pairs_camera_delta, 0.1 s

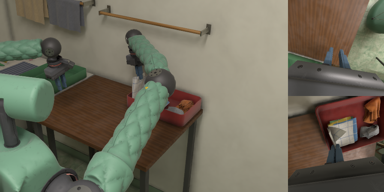R -21 -100 1734, 14 91 38, 82 11 -57, 2. L -387 -45 1564, 8 79 60, -55 54 -63, 20. Camera 903, 2 -88 -48

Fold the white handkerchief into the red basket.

R: position x=-8 y=+5 z=+10 rotation rx=+0.0 ry=+0.3 rz=-0.6 grip=+1 | L: position x=+0 y=+0 z=+0
